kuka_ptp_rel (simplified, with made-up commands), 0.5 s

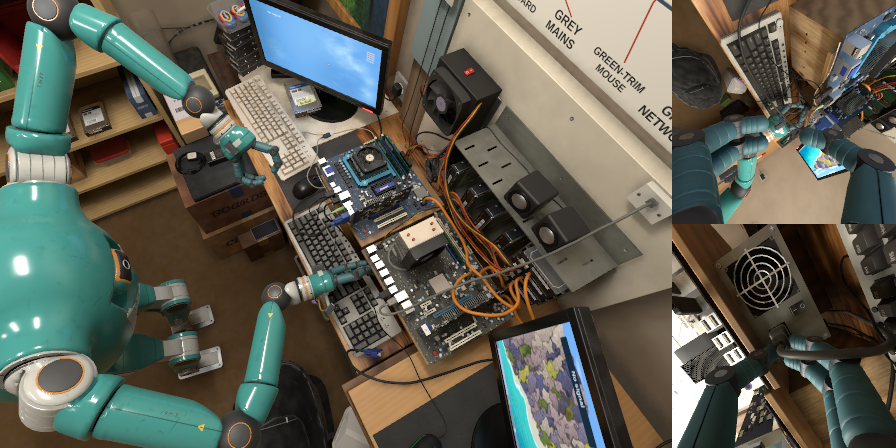R joints 80 55 -69 102 -22 -66 -53, 710 -165 891, 100 0 -6, -5 45 -89, 6, tips 0 -13 145, 12 13 147, -12 7 146. L joints 167 74 -146 117 164 -12 171, 551 107 1003, 43 -64 -63, 81 -4 59, 30, tips 0 24 130, 12 -23 131, -12 -23 131. Torso joints 383. Base. Camera 531 -395 1776, 16 38 -91, 94 -34 2

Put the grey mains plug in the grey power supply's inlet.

R: PTP_REL {A1 0.70, A2 -0.71, A3 0.21, A4 -2.72, A5 0.39, A6 1.96, A7 0.12}
R: GRIP(0.0)
R: SET_thumb({thumb_x 0.0, thumb_y 11.8, thumb_z -5.8})
R: SET_index({index_x 0.0, index_y -8.9, index_z -4.2})
R: SET_middle({middle_x 0.0, middle_y -9.6, middle_z -4.2})
L: PTP_REL {A1 -0.51, A2 -0.09, A3 0.37, A4 -0.39, A5 0.07, A6 -0.18, A7 -0.11}
